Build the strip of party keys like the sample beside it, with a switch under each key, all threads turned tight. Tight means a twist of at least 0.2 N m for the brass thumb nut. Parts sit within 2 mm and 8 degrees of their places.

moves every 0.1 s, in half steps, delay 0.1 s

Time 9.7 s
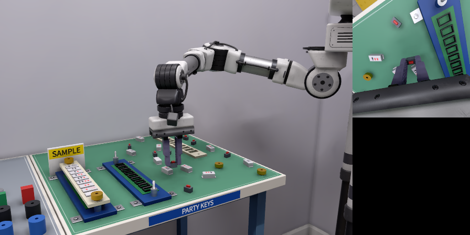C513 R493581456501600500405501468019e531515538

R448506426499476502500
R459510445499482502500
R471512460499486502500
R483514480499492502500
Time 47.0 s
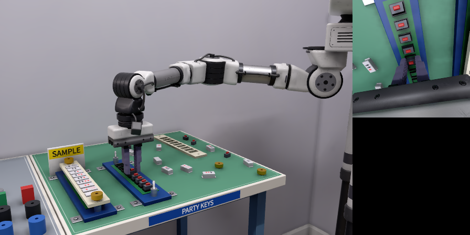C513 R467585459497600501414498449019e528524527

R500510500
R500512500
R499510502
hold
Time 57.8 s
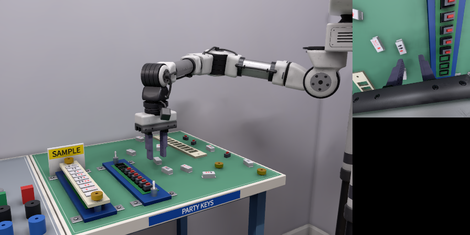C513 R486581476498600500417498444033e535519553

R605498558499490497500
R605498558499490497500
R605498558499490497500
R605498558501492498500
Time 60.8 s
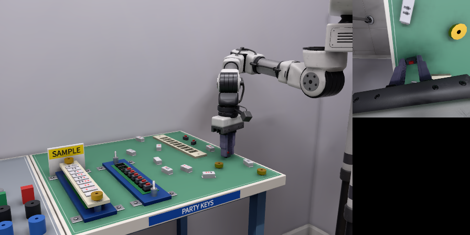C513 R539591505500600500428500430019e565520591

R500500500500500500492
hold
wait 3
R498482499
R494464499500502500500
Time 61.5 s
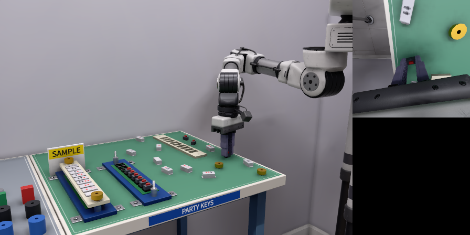C513 R539591505500600500428500430019e565520591

R476454490500504500500
R453456478501506498500
R422468464501508498500
R402482454500508500500
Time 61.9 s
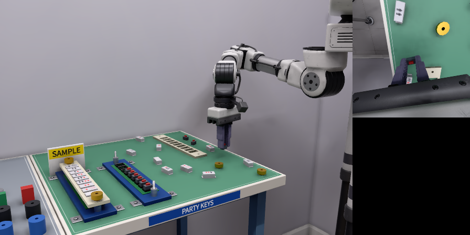C513 R534583503500600500426500432019e563516588

R391494449499508502500
R390500448499510502500
R390504448499510502500
R390504448501508503500
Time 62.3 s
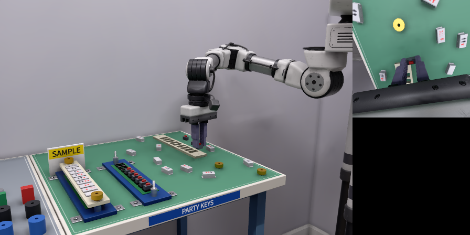C513 R512580493500600500422500437019e550516575

R388504447501508503500
R388504447501510503500
R389504450501510503500
R391506451501510503500
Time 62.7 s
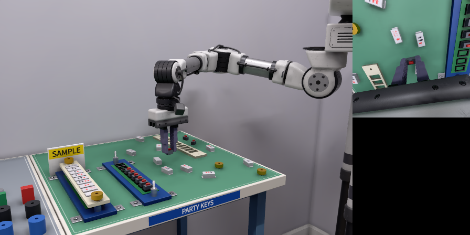C513 R489580482499600500418500442019e538518558

R398508454499508502500
R411510459501506503500
R432512470501506503500
R450512479
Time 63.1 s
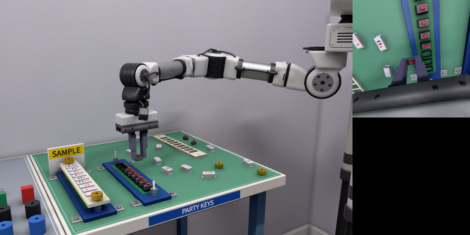C513 R468580472499600501415499447019e530521539

R471516490
R488516496
R496510500
R500504500500502500500
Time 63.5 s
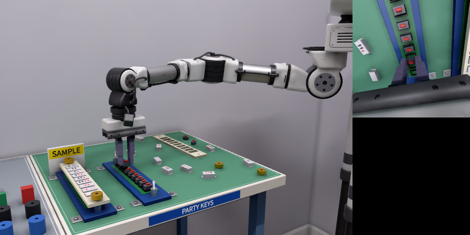C513 R461583469498600501414498449019e529524531

hold
R500500500
hold
R500500500
R499504502
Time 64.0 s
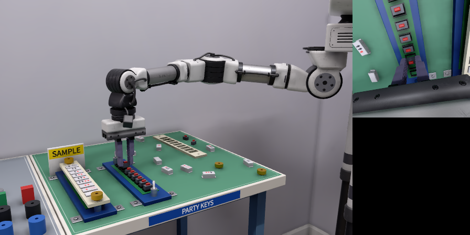C513 R461583469498600501414498450019e528524531

R499510502
R499512502
R500512500
R500508500
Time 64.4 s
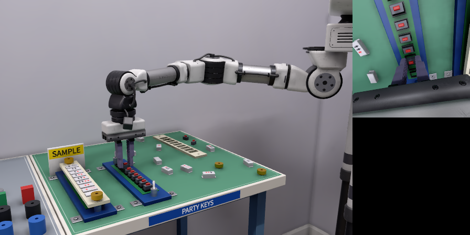C513 R461585469498600501414498449019e528525531

R500508500
R500510500
R500512500
hold
R500512500
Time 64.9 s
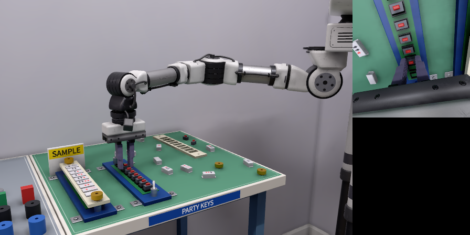C513 R461586469497600501414498449019e528525531

hold
hold
R500504500500500500511
hold
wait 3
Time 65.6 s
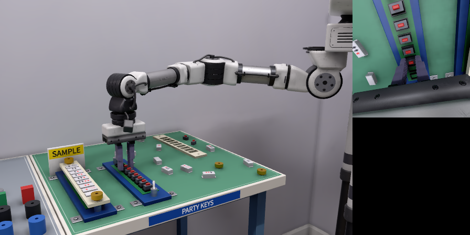C513 R461587469498600501414498449025e528525531

R500498500
hold
hold
hold
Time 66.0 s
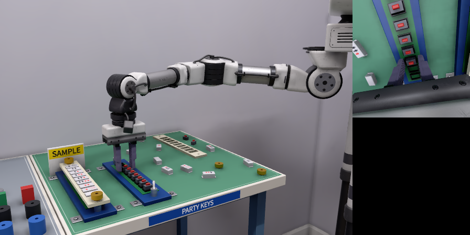C513 R461587469498600501414498449030e528525531

R501482503500498500500
R505468507
R521468529500494500500
R539480556500488500503
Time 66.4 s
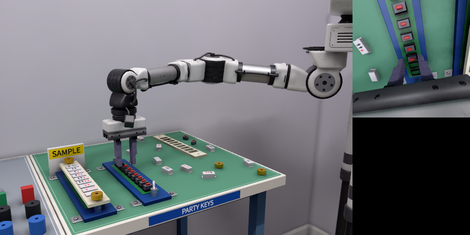C513 R462583470498600501414498448030e529524532

R555488580498484499500
R566492590498482499500
R572496596498480499500
R571498597499480497500
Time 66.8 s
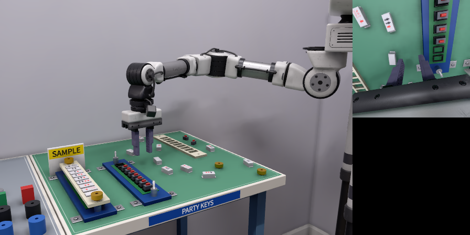C513 R474581487498600500421498439033e535520552

R571498597501480498500
R571498597501480498500
R573498598498480499500
R573500598498480499500
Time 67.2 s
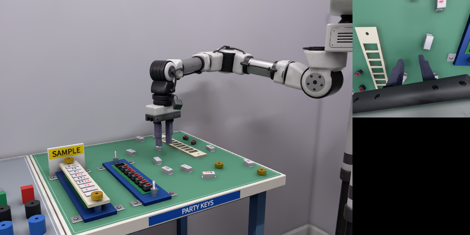C513 R489581507498600500431499428033e548519573

R571500597501480498500
R568500596501480498500
R563502587501482498500
R556508576499484497500
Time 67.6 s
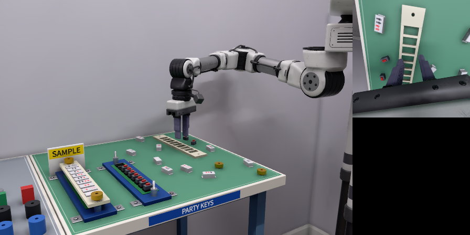C513 R504581528499600500442499419033e566518591

R542512558501488498500
R530516542500492500500
R518516523500494500500
R508516511
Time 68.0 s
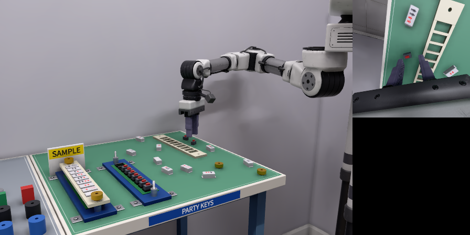C513 R513584539499600500448500414033e579520599

R503510504
hold
hold
hold
R500506500
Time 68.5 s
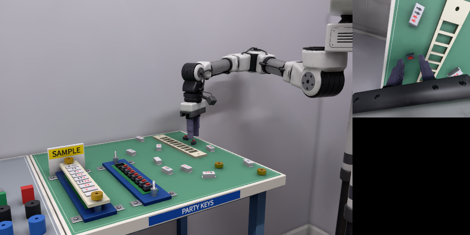C513 R513585540500600500449500414033e581521600

R502514501
R504520502
R502522501
R500518500
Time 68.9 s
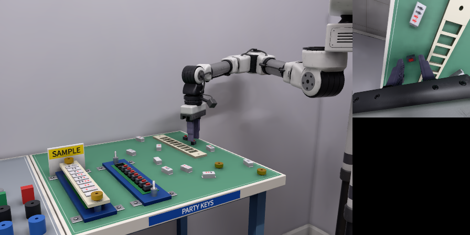C513 R514588540500600500449500414033e581522600

R500512500
hold
hold
R500500500500500500492
hold
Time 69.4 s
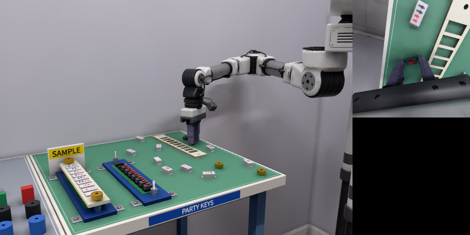C513 R514591540500600500449500414033e581523600

hold
R500500500500500500492
hold
R500500500500500500492
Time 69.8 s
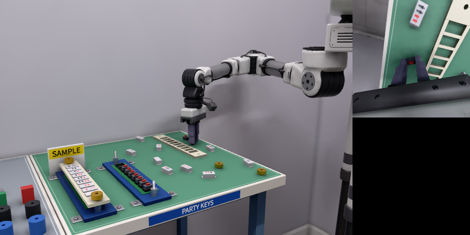C513 R514591540500600500449500414019e581523600

hold
hold
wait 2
R500482500e502500501
R495464497500502500500
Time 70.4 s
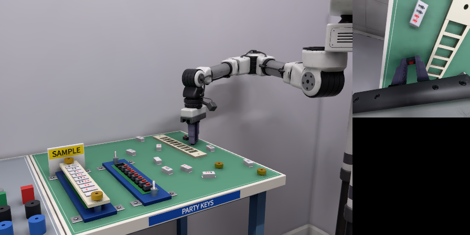C513 R514590540500600500449500414019e581523600

R481454479500506500500
R466456458500512500500
R446470434501516498500
R430486417500518500500
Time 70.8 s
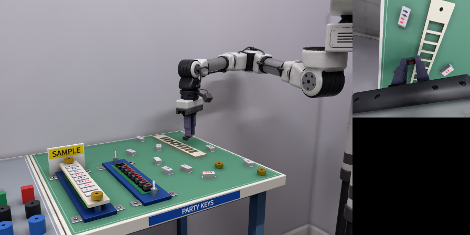C513 R509581534500600500444500417019e576520597

R422496406500520500500
R422500406500520500500
R422502406499520502500
R422504406501520503500
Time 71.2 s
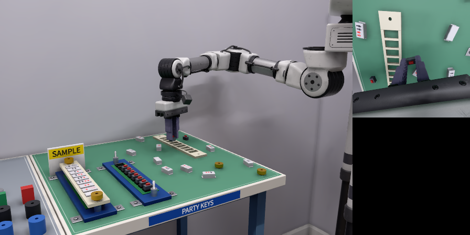C513 R492580515500600500433500426019e557519583

R422504406501520503500
R422502406502520501500
R421504408500520500500
R423504409499520502500
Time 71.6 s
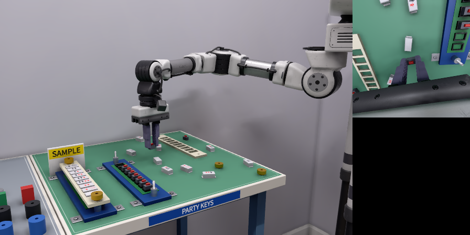C513 R476580495500600501423500436019e541519563

R428506418501518503500
R437508430501514503500
R452510444501512503500
R466512460501508503500
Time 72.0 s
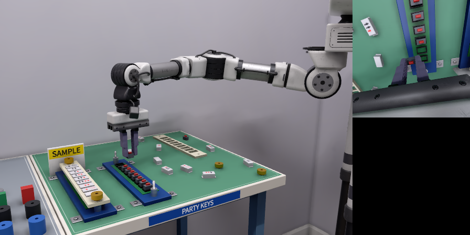C513 R462581478499600500416499446019e531522541

R480514478500506500500
R490516493500502500500
hold
R500504500
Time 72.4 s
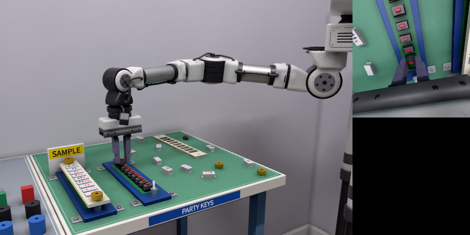C513 R458583474498600501414499449019e529524532

hold
hold
R499506502
R501510503
R501512503
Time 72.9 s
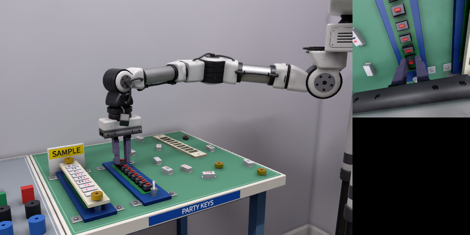C513 R458584474498600501414499449019e529524532

R500510500
R500508500
R500508500
R500506500
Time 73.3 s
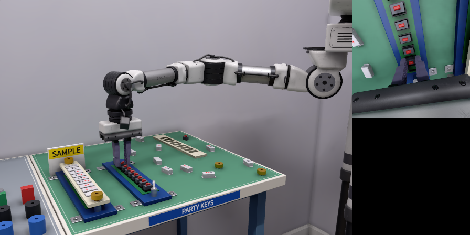C513 R458586475498600501414499449019e529525532

R500508500
hold
hold
R500506500500500500511
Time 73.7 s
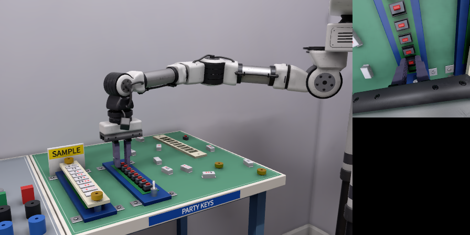C513 R458586475498600500414498449019e529526533

R500504500
R500502500
hold
hold
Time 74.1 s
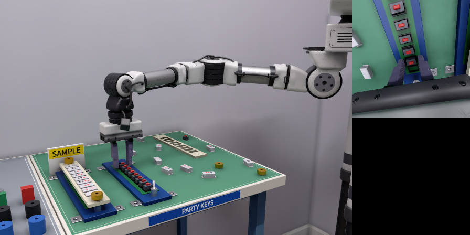C513 R458587475498600500414498449030e529526533

hold
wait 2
R499484502500502500500
R503468508500504500500
R517468529500516500500
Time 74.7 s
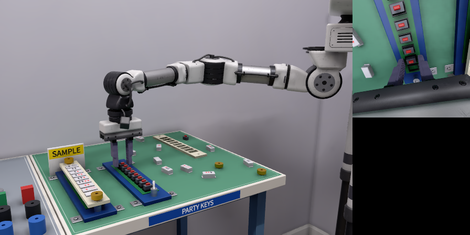C513 R458584475498600500414498450030e529525533

R533480555500528500503
R545490579500538500500
R554494591501542498500
R558496597501544498500
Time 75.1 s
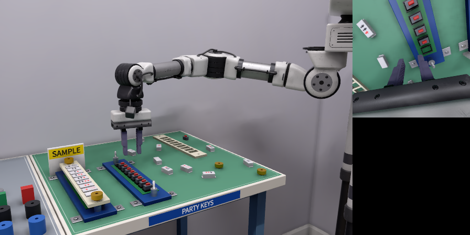C513 R466581487497600501405498469030e532521546

R558496597501546498500
R558498597499548497500
R556498596499548497500
R556498596499546497500
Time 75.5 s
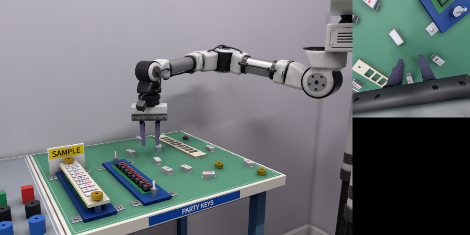C513 R478581508498600501400498502033e543518567

R558498597501546498500
R558500597501546498500
R556500596501546498500
R556500596499546497500e583498565
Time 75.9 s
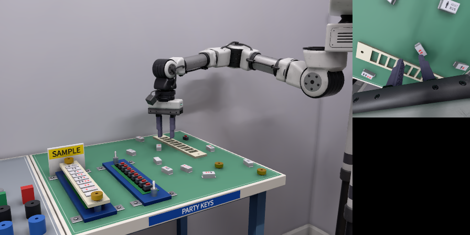C513 R490581528499600501406499535033e558515583

R556500596498544499500
R552504587500540500500
R543506574501536498500
R533512555501528498500
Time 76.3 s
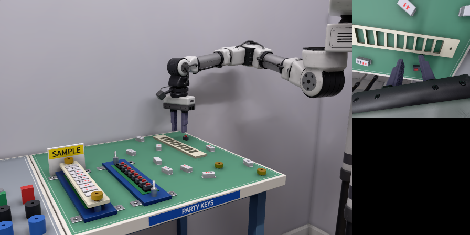C513 R502581547499600500421499562033e576514596

R522518540500522500500
R513518523500514500500
R506516510498508499500
R503508504
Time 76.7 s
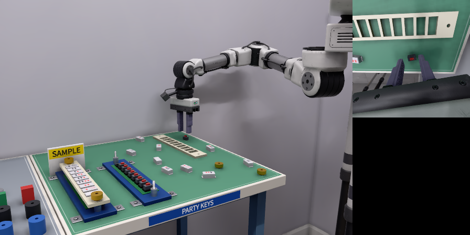C513 R506585554500600500431500572033e584514600

hold
hold
hold
R502508501501502498500
R504514502
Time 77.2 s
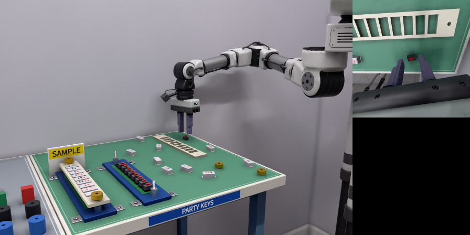C513 R506585555500600499432500573033e584515600

R502520501500502500500
R502522501
R502518501
R500512500
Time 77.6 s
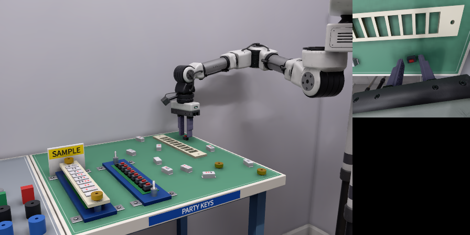C513 R507589555500600500433500574033e584516600

hold
hold
R500500500500500500492
hold
hold
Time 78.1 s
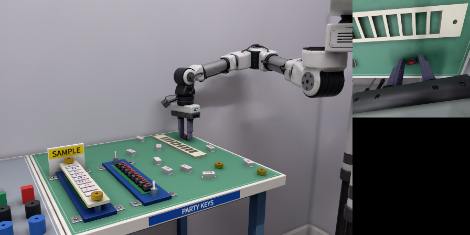C513 R507591555500600500433500574033e584517600

hold
R500500500500500500492
hold
R500500500500500500492
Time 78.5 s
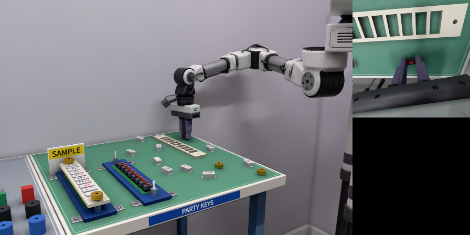C513 R507591555500600500433500574019e584517600

hold
hold
hold
R500482500
R497464496500496500500
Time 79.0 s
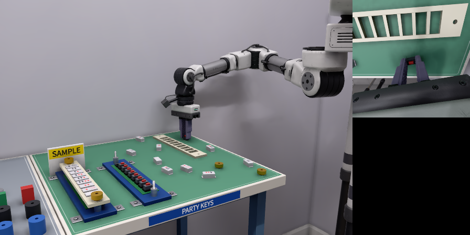C513 R507590555500600500433500574019e584517600

R485454481502484501500
R471458460502472501500
R455470434500462500500
R445484415500456500500
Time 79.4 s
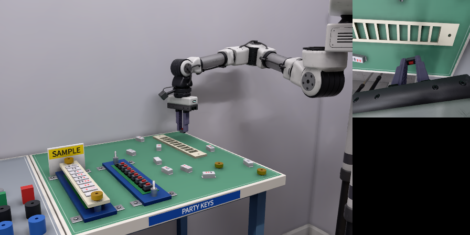C513 R503581549500600500423500564019e580513598

R437496407500452500500
R437500405502452501500
R438502405501454503500
R437500407499454502500
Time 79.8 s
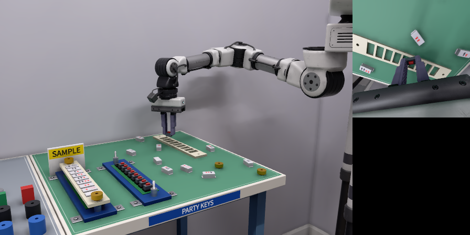C513 R490580530500600501406500534019e562515587

R437502409499452502500
R437502407499452502500
R438502405501454503500
R437502407501454503500
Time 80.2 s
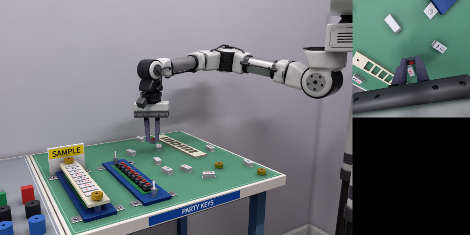C513 R476580510499600501400499501019e547517572

R436502406499454502500
R437504407499454502500
R443504414499458502500
R450506427499464502500
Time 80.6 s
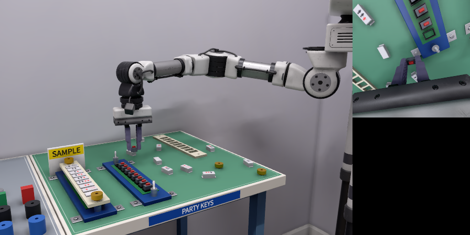C513 R463580491499600501405499468019e534521551

R461508444499472502500
R473512461499478502500
R484514478499488502500
R493514492499494502500
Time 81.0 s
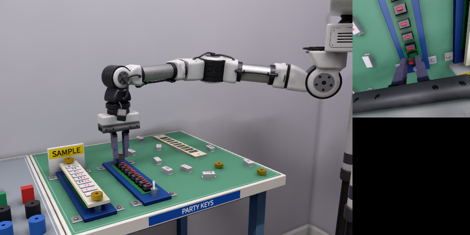C513 R456582480498600501413499450019e529524535

hold
hold
hold
R499506502
R501510503
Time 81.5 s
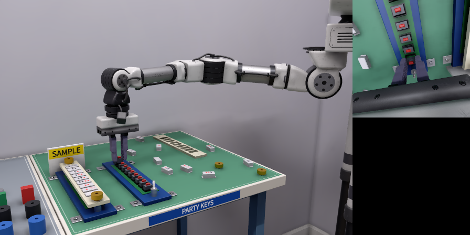C513 R455583479497600500414498449019e529525534

R501512503
R500510500
R500508500
R500508500
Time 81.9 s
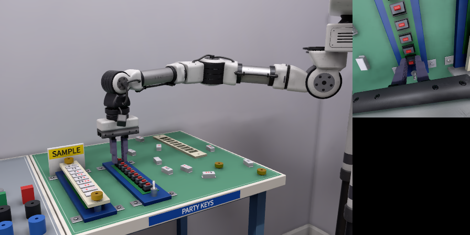C513 R455585480497600500414498449019e529526534

R500508500
R500506500
R500508500
hold
